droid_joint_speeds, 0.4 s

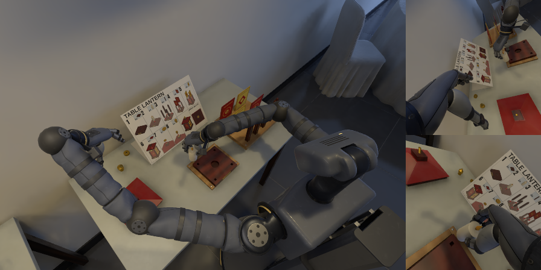R joints 91 0 -88 84 63 -68 51, 525 176 910, 0 0 -100, 79 61 0, 32, tips 15 24 124, 21 72 125, 4 70 125, -12 65 122, -28 67 110. L joints 106 54 -52 43 94 -113 -54, 540 491 1146, 0 0 -100, -58 82 0, 96, tips 15 12 123, 21 -106 124, 4 -106 125, -13 -107 122, -28 -104 102. Torso joints 584. Base. Camera 8 435 1795, 52 -32 -79, -53 -85 0

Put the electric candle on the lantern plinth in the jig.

[0.02, 0.28, 0.00, 0.63, -0.15, -0.28, 0.52, 0.82, 0.000, 0.000, 0.000, 0.000, 0.000, 0.000, 0.000, 0.000, 0.000, 0.000, 0.000, 0.000, 0.000, 0.000, 0.000, 0.00, 0.00, 0.00, 0.00, 0.00, 0.00, 0.00, 0.00, 0.000, 0.000, 0.000, 0.000, 0.000, 0.000, 0.000, 0.000, 0.000, 0.000, 0.000, 0.000, 0.000, 0.000, 0.000, 0.000, 0.000, 0.000, 0.000]
